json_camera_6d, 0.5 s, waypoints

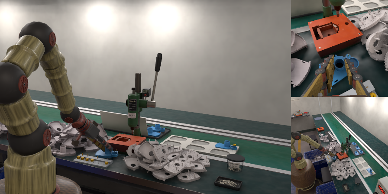R -184 236 1574, 48 60 64, 72 15 -68, 28. Base. Camera 596, 3 -98 -20
{"arm": {"position": [-0.184, 0.236, 1.574], "rotation": [0.505, -0.783, 0.363, 0.717, 0.147, -0.682], "gripper": 0.028}, "base": [0.000, 0.000, 0.000]}

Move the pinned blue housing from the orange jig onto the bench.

{"arm": {"position": [-0.184, 0.239, 1.574], "rotation": [0.510, -0.783, 0.357, 0.710, 0.148, -0.688], "gripper": 0.038}, "base": [0.001, 0.001, -0.001]}
